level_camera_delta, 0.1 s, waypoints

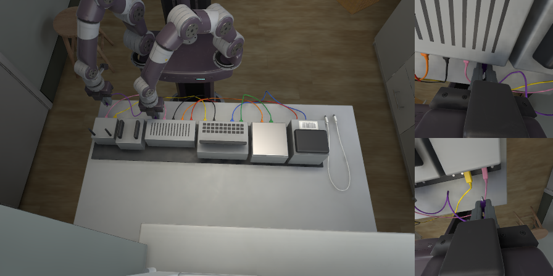R -458 1047 648, 0 100 0, -100 0 5, 10. L -250 1094 601, 0 100 0, -100 0 4, 10. Base. Camera 1139, -2 91 41, 100 2 0

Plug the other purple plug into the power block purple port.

R500500500500501500495 L499500497500500500495 B500500500
